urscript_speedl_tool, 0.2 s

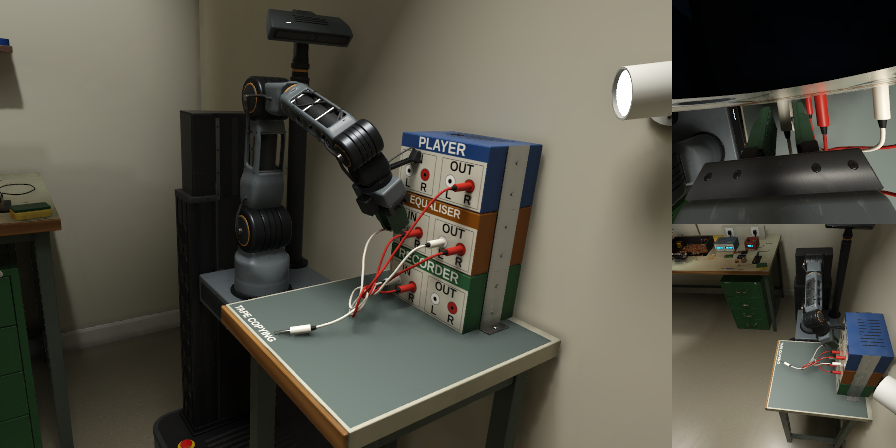R 133 259 927, 46 83 32, 57 -1 -82, 24. Base. Camera 431, 2 28 96, 100 -6 0

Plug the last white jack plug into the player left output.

speedl(in_tool([0.000, -0.001, -0.009, 0.01, 0.00, -0.02]), a=5)
rq_move(191)
set_base([0.000, 0.000, 0.00])
